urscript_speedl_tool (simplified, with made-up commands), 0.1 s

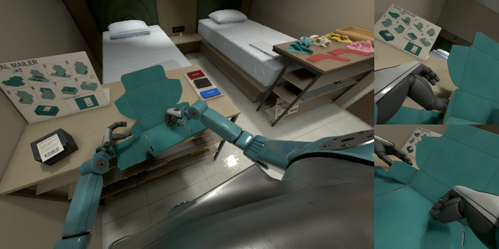R -97 546 406, -33 93 -13, -65 -12 75, 0, tips 14 48 122, 21 51 126, 4 45 120. L -295 507 359, 59 37 72, 76 5 -65, 49, tips 15 -15 124, 21 -79 125, 4 -79 125. Base. Head -27 53. Camera 563, 0 80 60, 100 0 0

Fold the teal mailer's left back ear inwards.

right: speedl(in_tool([0.000, 0.000, 0.000, 0.00, 0.00, 0.00]), a=5)
right: rq_move(255)
right: set_thumb([0.000, 0.000, 0.000])
right: set_index([0.000, 0.000, 0.000])
right: set_middle([0.000, 0.000, 0.000])
left: speedl(in_tool([0.050, 0.055, 0.111, -0.59, 0.11, -0.30]), a=5)
left: rq_move(121)
left: set_thumb([0.000, 0.000, 0.000])
left: set_index([0.000, 0.000, 0.000])
left: set_middle([0.000, 0.000, 0.000])
set_base([0.000, 0.000, 0.00])
set_head([0.00, 0.00])
